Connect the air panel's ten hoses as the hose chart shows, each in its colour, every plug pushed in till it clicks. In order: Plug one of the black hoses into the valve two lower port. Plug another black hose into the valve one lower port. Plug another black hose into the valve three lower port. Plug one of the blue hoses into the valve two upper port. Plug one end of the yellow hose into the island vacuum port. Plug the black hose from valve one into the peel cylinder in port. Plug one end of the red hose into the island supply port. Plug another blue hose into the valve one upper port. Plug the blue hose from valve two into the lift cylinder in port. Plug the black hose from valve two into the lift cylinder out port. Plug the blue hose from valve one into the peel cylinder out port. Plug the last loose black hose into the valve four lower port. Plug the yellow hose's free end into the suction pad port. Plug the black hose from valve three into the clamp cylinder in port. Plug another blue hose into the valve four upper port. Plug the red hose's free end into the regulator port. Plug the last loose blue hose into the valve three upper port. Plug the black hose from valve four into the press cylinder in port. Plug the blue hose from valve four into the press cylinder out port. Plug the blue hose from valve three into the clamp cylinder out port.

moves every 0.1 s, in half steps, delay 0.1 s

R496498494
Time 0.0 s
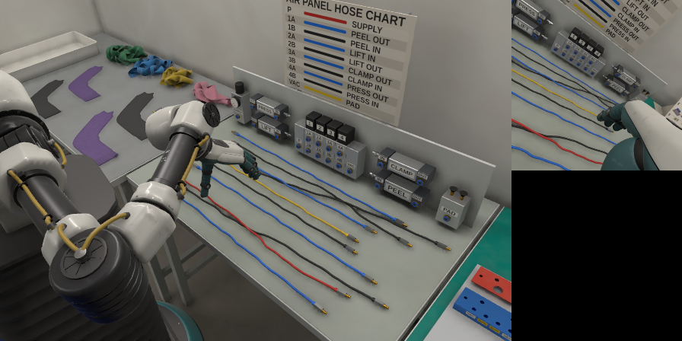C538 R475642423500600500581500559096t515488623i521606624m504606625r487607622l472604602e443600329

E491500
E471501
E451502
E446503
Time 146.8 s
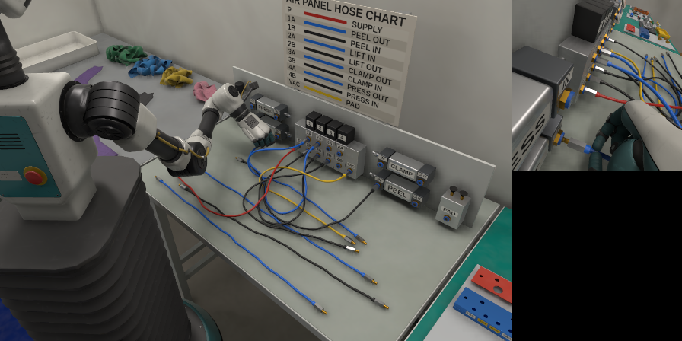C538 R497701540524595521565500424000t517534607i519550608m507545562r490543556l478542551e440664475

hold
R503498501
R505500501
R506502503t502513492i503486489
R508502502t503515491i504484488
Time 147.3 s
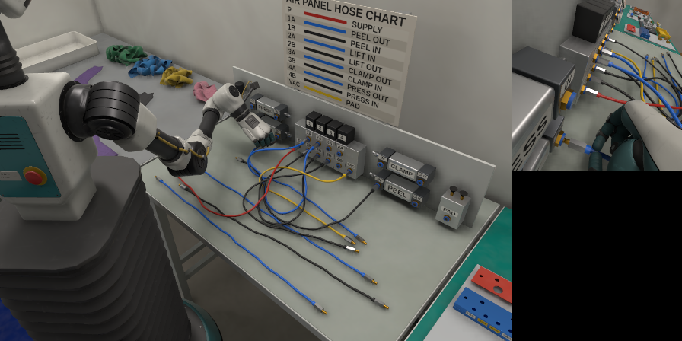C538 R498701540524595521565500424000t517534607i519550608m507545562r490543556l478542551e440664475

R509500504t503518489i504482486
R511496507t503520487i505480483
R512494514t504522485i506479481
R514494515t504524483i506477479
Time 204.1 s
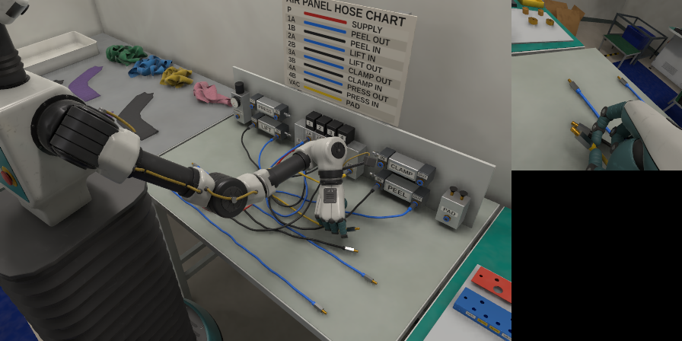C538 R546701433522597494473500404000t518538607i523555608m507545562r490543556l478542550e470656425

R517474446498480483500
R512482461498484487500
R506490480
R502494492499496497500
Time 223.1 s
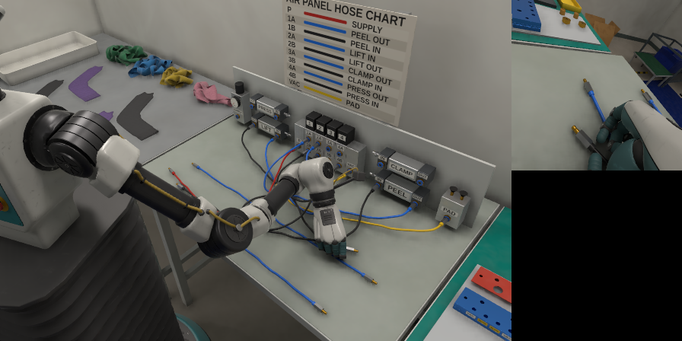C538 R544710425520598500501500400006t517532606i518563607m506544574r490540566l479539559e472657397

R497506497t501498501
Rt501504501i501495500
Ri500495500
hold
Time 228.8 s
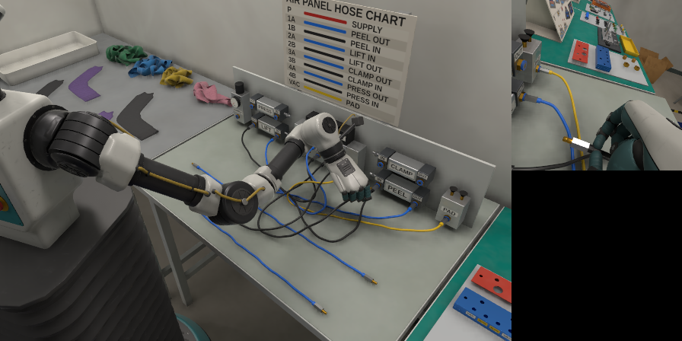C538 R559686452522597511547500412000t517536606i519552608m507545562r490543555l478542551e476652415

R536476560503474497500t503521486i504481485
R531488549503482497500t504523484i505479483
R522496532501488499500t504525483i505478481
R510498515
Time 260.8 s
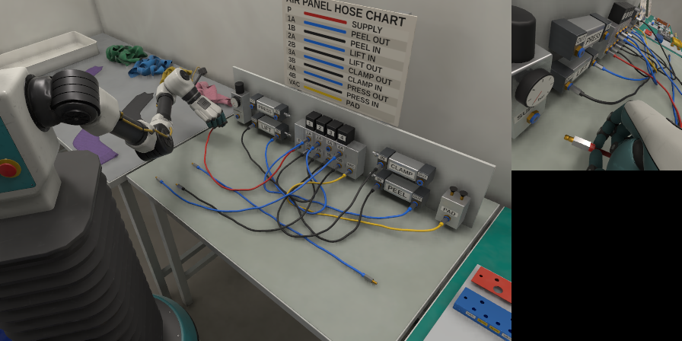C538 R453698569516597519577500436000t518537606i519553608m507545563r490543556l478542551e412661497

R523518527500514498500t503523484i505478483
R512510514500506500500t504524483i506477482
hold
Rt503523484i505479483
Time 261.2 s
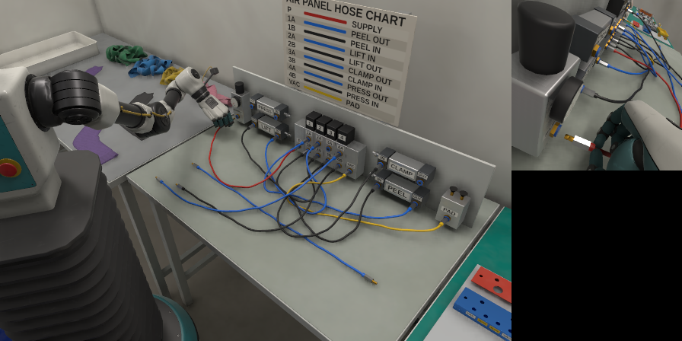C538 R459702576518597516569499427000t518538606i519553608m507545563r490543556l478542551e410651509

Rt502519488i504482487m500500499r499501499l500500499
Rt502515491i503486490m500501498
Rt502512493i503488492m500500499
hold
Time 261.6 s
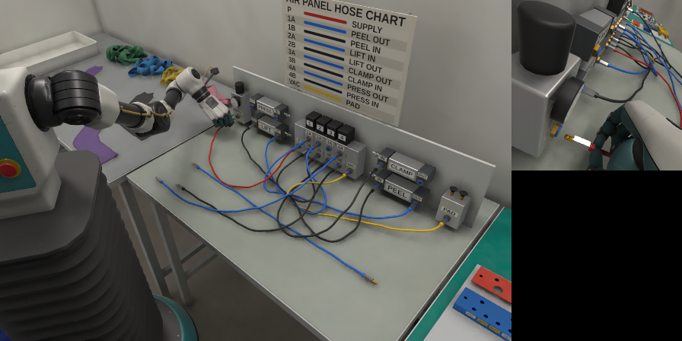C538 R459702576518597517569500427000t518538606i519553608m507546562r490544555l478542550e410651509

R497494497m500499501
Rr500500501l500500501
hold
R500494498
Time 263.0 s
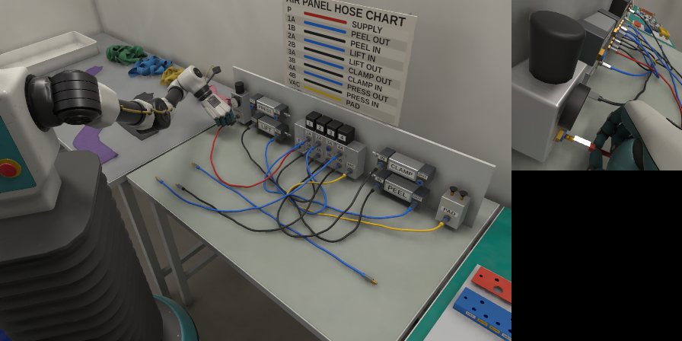C538 R461702577518597517569500427000t518537606i519553608m507545562r489544556l477542551e410648511

hold
Rt502515491i503486490m500500501
Rt502517489i504484488
Rt503520487i505482486
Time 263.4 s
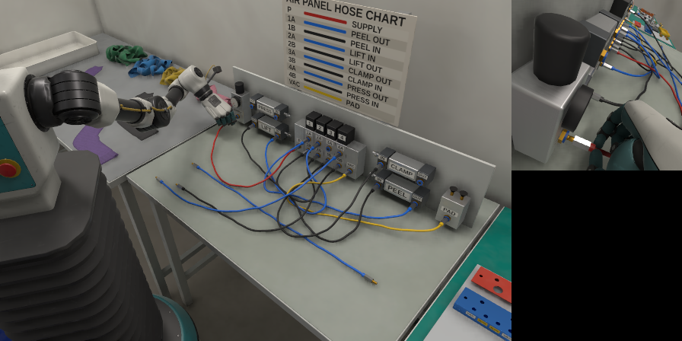C538 R461702578518597517569500427000t518537606i519553608m507545562r489544556l477542551e410647511

Rt503522485i505480484
R502496501t504525482i506477481
R508496508
R514496515
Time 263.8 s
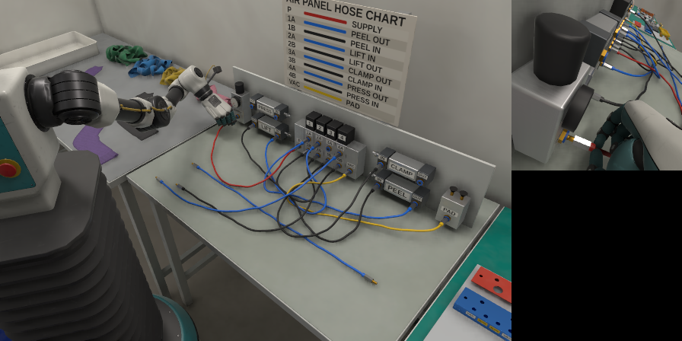C538 R461702578518597517569500427000t518538606i519553608m507545563r489544556l477542551e410647512

R519494518502500500500t504524483
R519492516
hold
hold
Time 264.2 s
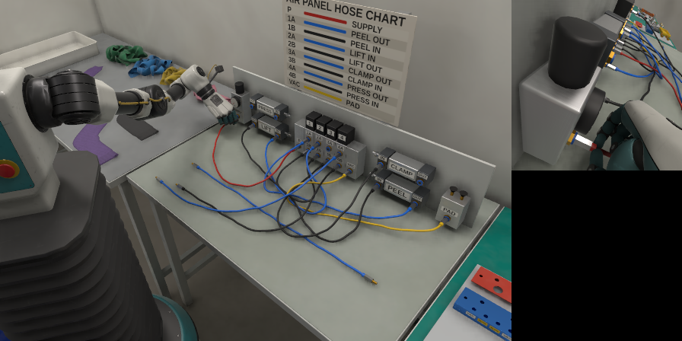C538 R462702580518597516569500427000t517538606i519553608m507545563r489544556l477542551e409640517

hold
R507494504t504522485i505479484m500500501r500499501l501499501
R501494498t502511493i502490492m500498503r500498504l500500502
R500494498t501498500i500504498m500500506r500497507l502497505
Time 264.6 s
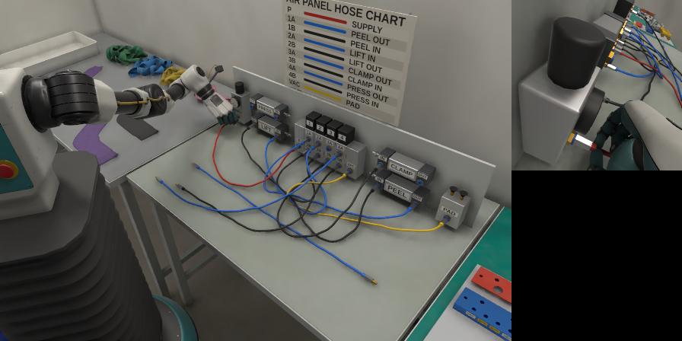C538 R462702580518597517569500427000t517538606i519553608m507545563r490543556l478542551e409641516

R501494498t500493501i499509500m500500506r500498508l501498504
R499486496t499492501i498510500m500500506
R496482491t500493501i498508501m500500506r500499503l500500502
R488476486500496500500t500497500i499502500m500499505r500500502
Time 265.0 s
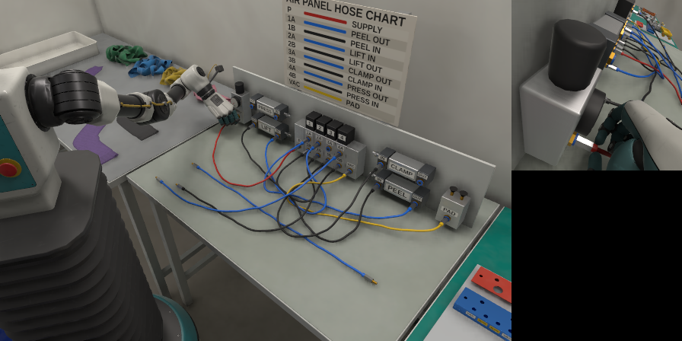C538 R463702580518597517569500427005t517533607i518561608m507544570r490540564l478539556e410644514

R481474482500492500500t500501500l500500502
R471472476500484500500
R463474470498476500500i500499500l500500502
R459482467499468502500
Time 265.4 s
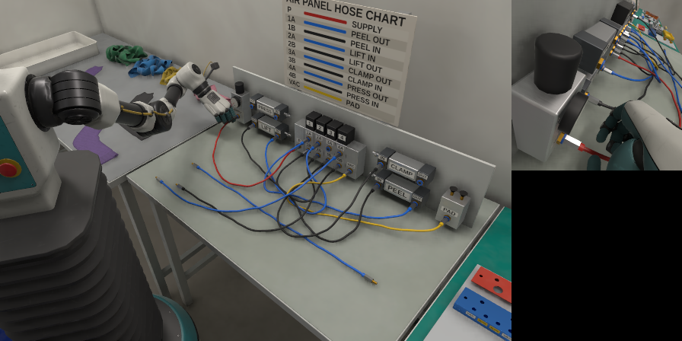C538 R459697577517597519573500432007t517531607i518563608m507543574r490540566l478539558e411652507

R459492469499464502500l501500501
R460498473500462500500
R460498473500462500500
R460496473498462500500
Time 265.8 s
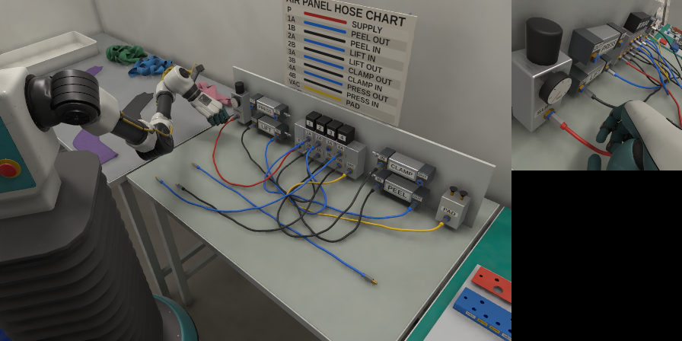C538 R451696571512597521587500452006t517532607i518563608m507543575r490540566l479539559e413663494

R460496473498462500500
R460498471500462500500
R460500471500462500500
R460502471498462500500
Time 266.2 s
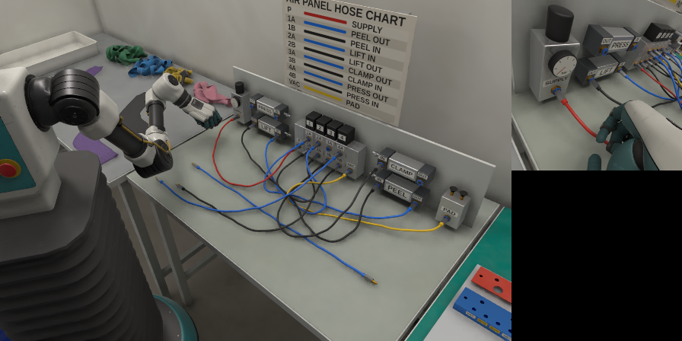C538 R443696566505597523597500477006t517532607i518563608m507543575r490540566l479539559e413670483

R460502473498462500500
R461504475500462500500
R460506473500462500500
R460508473498462500500
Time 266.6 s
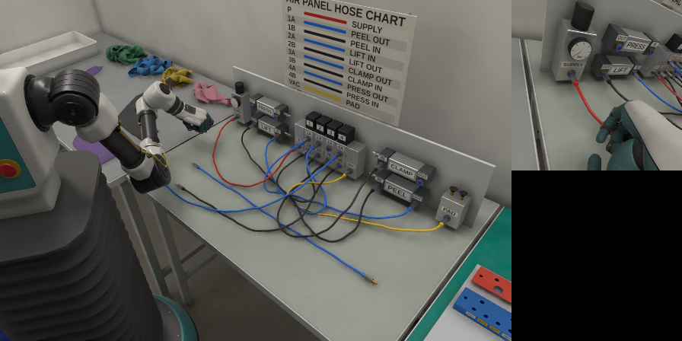C538 R435697561499597523600500504006t517532607i518563608m507543575r490540566l479539559e412675471

R462508473498462500500
R468506479500470502500
R475502484500478502500
R485498491500488500500
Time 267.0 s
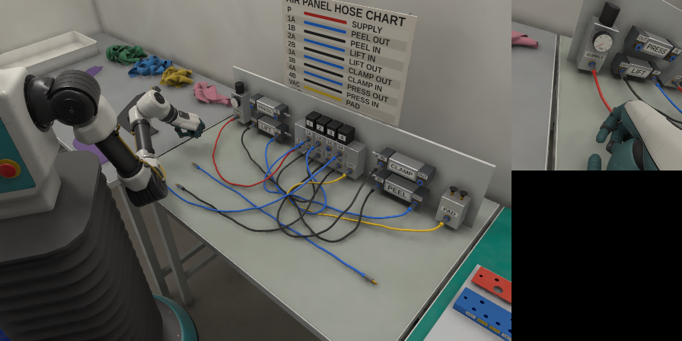C538 R427699555493598521596500529006t517532607i518563608m507543575r490540566l479539559e411677461

R495498497
hold
hold
hold
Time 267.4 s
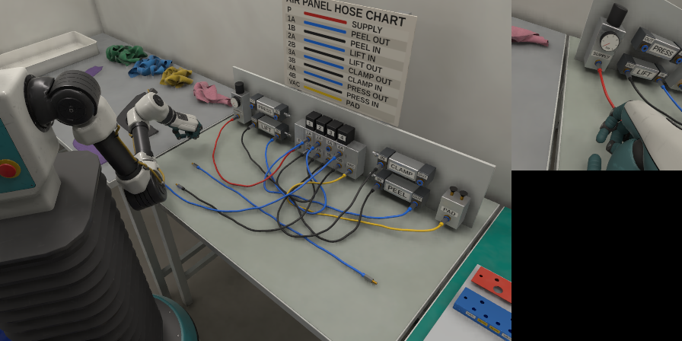C538 R426699554492598521594500534006t517532607i518563608m507543575r490540566l479539559e411677459

hold
hold
R498498500
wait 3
B496500497
B483501488
B468502476
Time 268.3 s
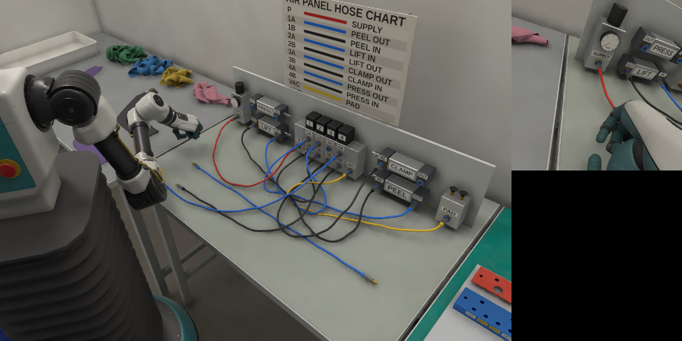C538 R426699554492598520594500534006t517532607i518563608m507543575r490540566l479539559e411677459

B456502468
B451502465
B456502469
B469502477
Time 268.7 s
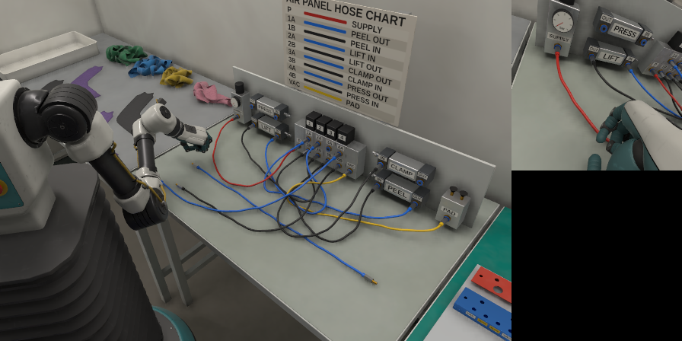C538 R438699530494597522597500526006t517532607i518563608m507543575r490540566l479539559e416677436

B487501489
hold
hold
hold
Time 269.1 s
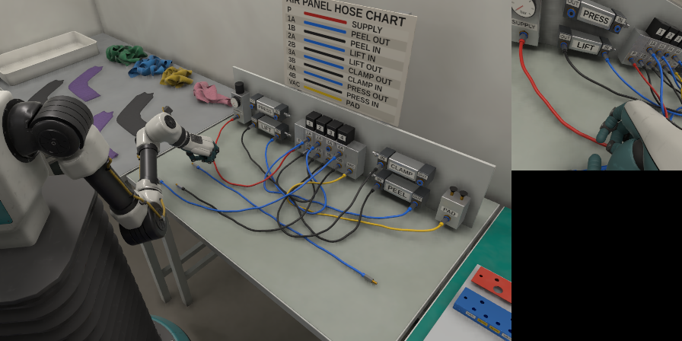C538 R443700520495598521598501522006t517532607i518563608m507543575r490540566l479539559e417678427

hold
hold
hold
hold
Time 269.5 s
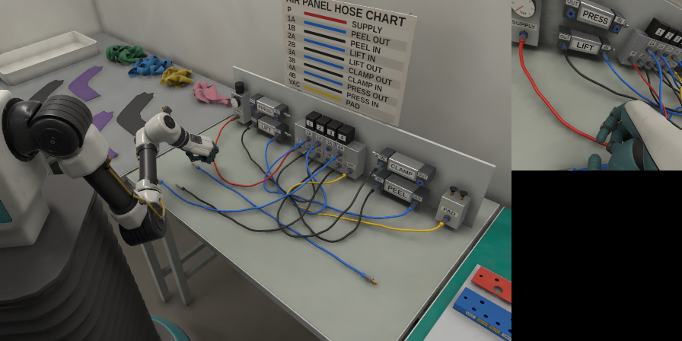C538 R443699519495598521598500522006t517532607i518563608m507543575r490540566l479539559e417677426

hold
R495498498500492500500
R490498497500484500500
R487498499499474498500
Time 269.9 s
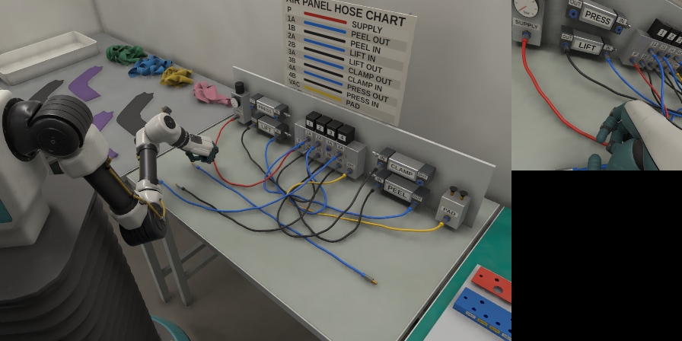C538 R443699519494598521597501525006t517532607i518563608m507543575r490540566l479539559e417677425

R484500498499466498500
R482506498500464500500
R482512498500466500500
R487516499500472500500
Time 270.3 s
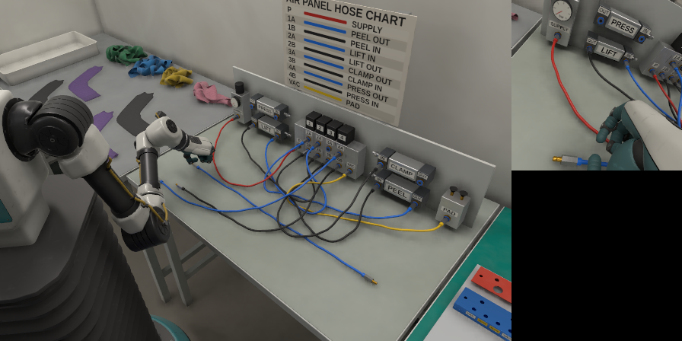C538 R440700519490598519589500546006t517532607i518563608m507543575r490540566l479539559e420677421

R488516498500480500500
R495508498500490500500
hold
R499498498
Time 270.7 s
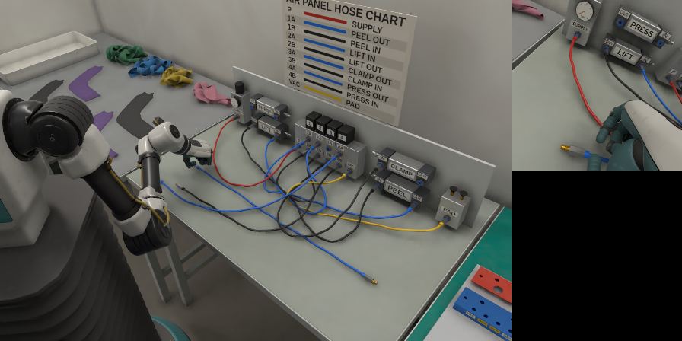C538 R438703519488598517582500557006t517532607i518563608m507543575r490540566l479539559e422677417

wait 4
R497496497
hold
hold
R499498496
hold
hold
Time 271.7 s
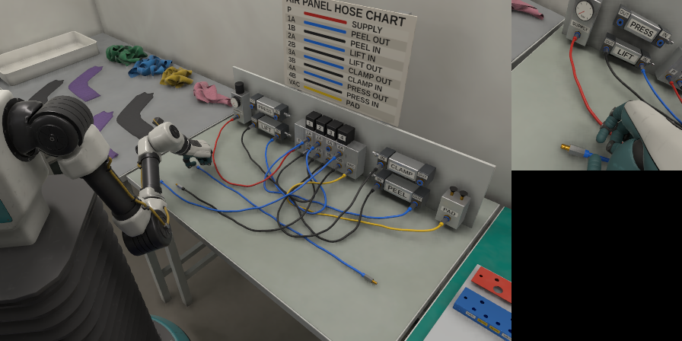C538 R438703519488598517583500557006t517532607i518563608m507543575r490540566l479539559e422677417

R500518500500498500500
R500538500
R498542501
R497528499502500499500
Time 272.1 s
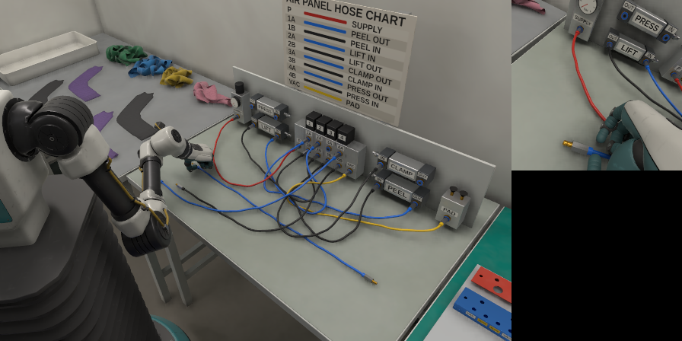C538 R438709519488598517582500557006t517532607i518563608m507543575r490540566l479539559e421677417

hold
R499506496t500504500i500495500
hold
hold
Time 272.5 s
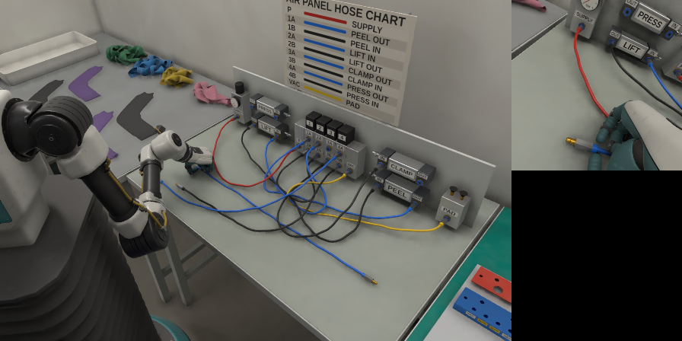C538 R438710520488598518582499557005t517532606i518561608m507543575r490540566l479539559e420677416

Ri500495500
Ri500495500
Rt500503500
Rt500498500i500495500
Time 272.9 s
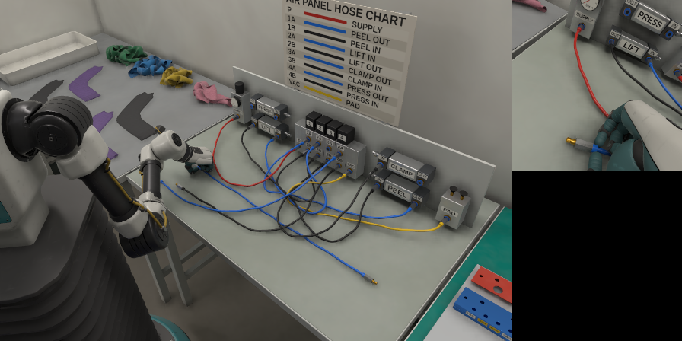C538 R438710520488598518582499557001t517534606i518557608m507543575r490540566l479539559e420677416

Rt501503499i501496498m500501499
Rt502513494i503488493m500500497r500500497l500500498
Rt503522487i504482486
R499502496t503524486i505480485m500500497l501500497
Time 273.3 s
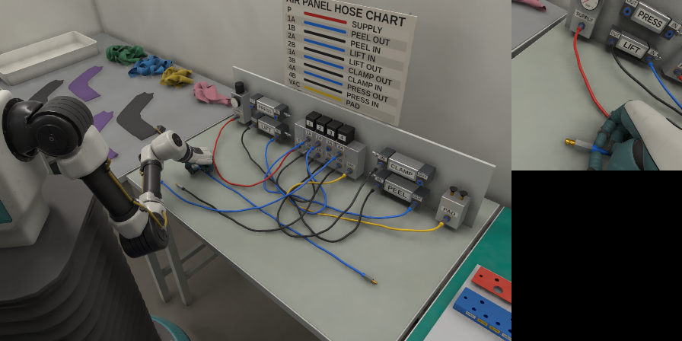C538 R438711520488598518582500557000t518536605i519554606m507543573r490540565l479539558e420677416

R499496498m500500497r500500497
R499486498m500500497l501501498
R499474498t503522486i505480486m500500497r500500497l500500498
R499466498t502519488i504482488m500500497r500500497l500500498
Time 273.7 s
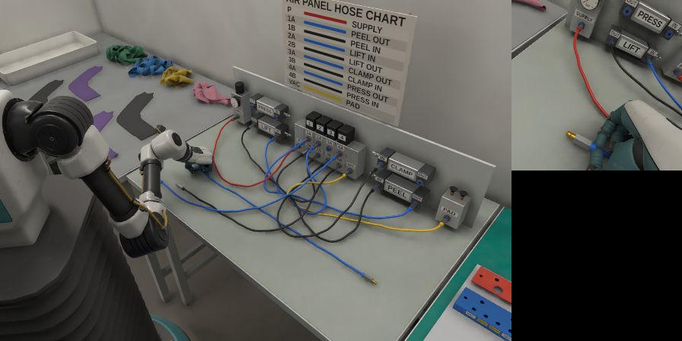C538 R438710520488598517582500557000t518538605i519553606m507543569r490540562l479540555e420677416

R499462498t502515491i503485491m500500497l500500498
R497464499t501512494i502489494m500500497r500501497l500501498
R497476499t501511494m500500497l500501498
Rm500500497r500501497l500501498
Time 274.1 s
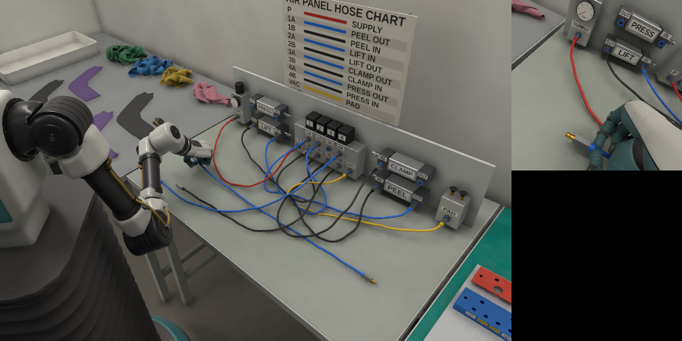C538 R438703520488598517582500557000t518537606i519553608m507543565r490541559l478540553e422677417

hold
R499496498t501512493m500501499r500501498l500501499
hold
B498498500
B492492500
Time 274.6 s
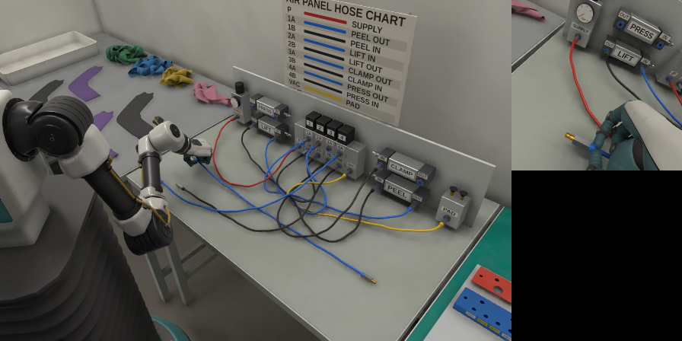C538 R438703520488598517582500557000t518537606i520553608m507544563r490542556l478542551e422677417

B484486499
B481483499
B484485499
B491491500
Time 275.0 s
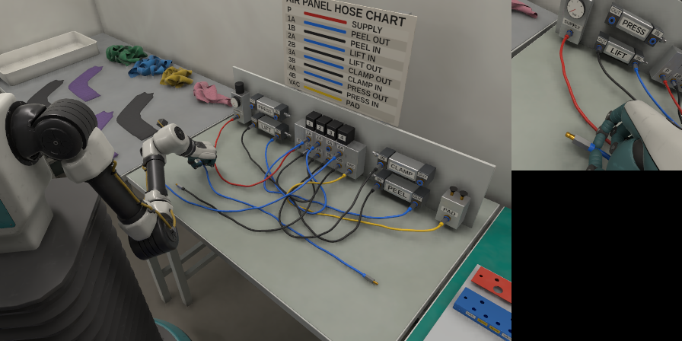C538 R444702514488598517582500557000t518537606i520553608m507544563r490542556l478542551e428676412

hold
hold
hold
hold
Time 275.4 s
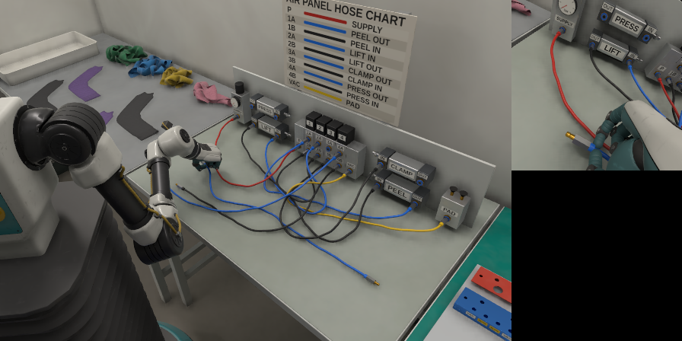C538 R446703513488598517582500557000t518537606i520553608m507544563r490542556l478542551e429677411

hold
hold
hold
hold
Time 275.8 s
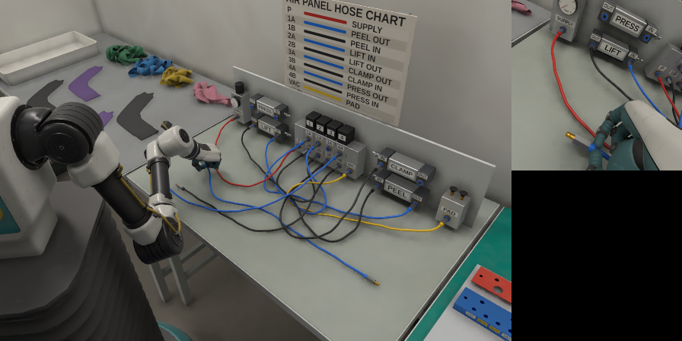C538 R446703512488598517582500557000t518537606i520553608m507544563r490542556l478542551e430677410

R515486494500508500500
R535476490500516500500
R561466484500526500500
R576462480500534500500
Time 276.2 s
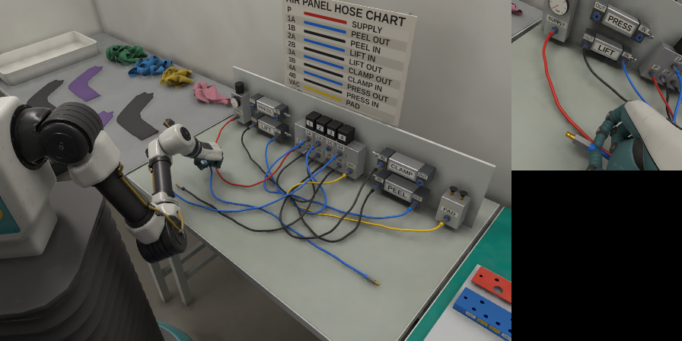C538 R449701512489598518585500553000t518537606i520553608m507544563r490542556l478542551e434675411

R584460479502538499500t501513492i502487492m500501500r500501500
R584464479502540499500t501512493i502488493
R582468480500540500500
R583470482500538500500
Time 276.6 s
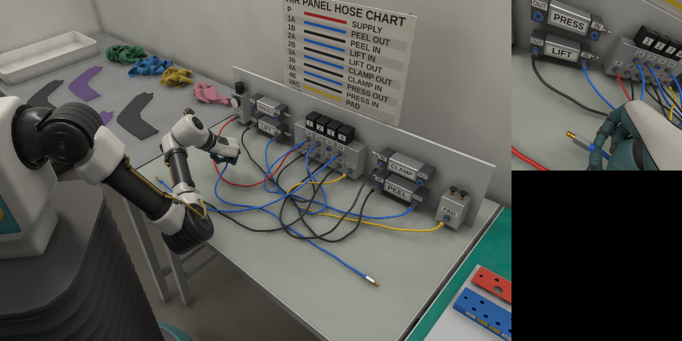C538 R466694508494598521596500529000t518537606i519553608m507545563r490542556l478542551e451667411

R585470481500538500500
R584472479502540499500t502514492i503488492
R584474479501540497500t501512493i502489493
R584474479499540498500t502514492i503488492
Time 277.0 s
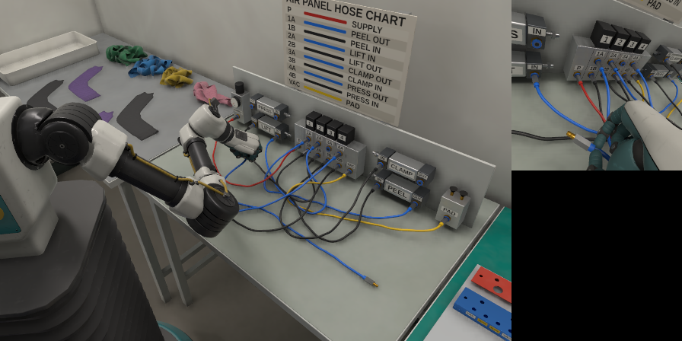C538 R484688505499597522600500502000t518537606i519553608m507545563r490543556l478542551e467653412

R584476479500538500500t501512493i502489493
R584482479502538499500t501514492i502488492
R585488477502538499500t502516490i503486490
R584492477500538500500t501512493i502489493m500500499
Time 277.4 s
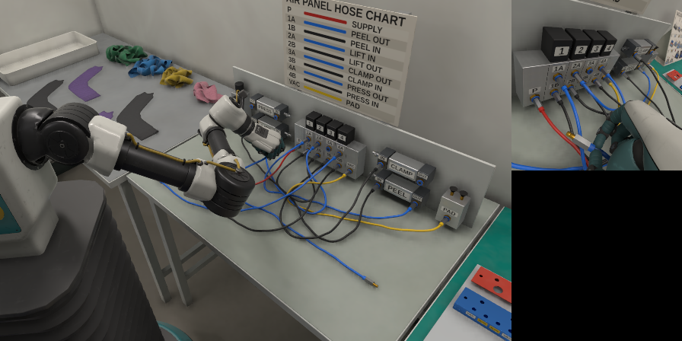C538 R502685501506597522597500474000t518537606i520553608m507545563r490543556l478542551e476641415

R584494477499538498500
R582500480501538497500t502514492i503488492
R582510484501536497500t502516490i503486490
R576520491502532499500t503518489i504484489
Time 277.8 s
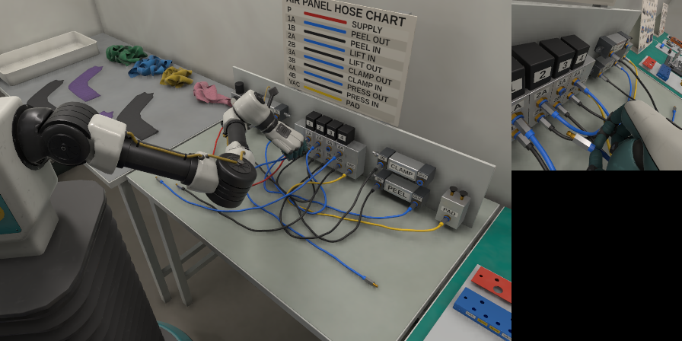C538 R520685498512597520586500449000t518537606i519553608m507545562r490543556l478542551e476640420

R558524499500522500500t503521487i504482487
R540522503499514498500t503523485i505480485m500500501
R518512501t504525482i505478482
hold
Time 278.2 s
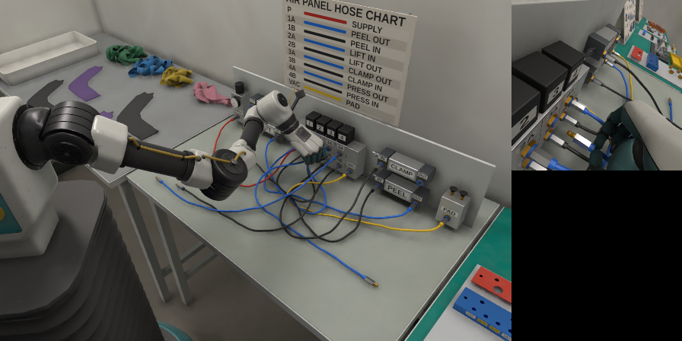C538 R534690498515597517575500434000t517538607i519552607m507545562r490543556l478542551e469645432

R497496497501500497500t504523484i505479484
Rt503519488i504483488m500500499r499501499l500500499
Rt502515491i503486491m500501498r499501498l500501499
Rt502512493i503488493
